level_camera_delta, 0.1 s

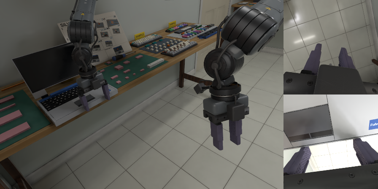R -226 427 610, 5 100 -7, 72 1 70, 93. L 193 376 320, 9 95 -30, -96 0 -27, 41. Base. Camera 446, -5 55 83, 100 8 0

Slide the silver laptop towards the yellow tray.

R494502505502500501500 L498501502500500500500 B500500500
